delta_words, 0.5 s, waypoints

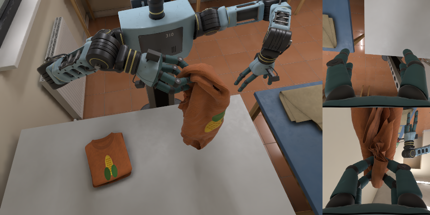R 44 391 328, 92 37 -12, 13 0 99, 4, tips 19 -8 132, 19 12 132, -19 9 132, -19 -9 132. L 350 656 523, 0 100 0, -97 0 -23, 112, tips 19 66 131, 19 -66 131, -19 -66 131, -19 66 131. Base. Camera 1753, -5 84 53, 100 6 0

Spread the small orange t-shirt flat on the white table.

R up 8 away 1 tipright 1 close 4t500530480i500458469m500459468r500539469 L right 0 B500500500
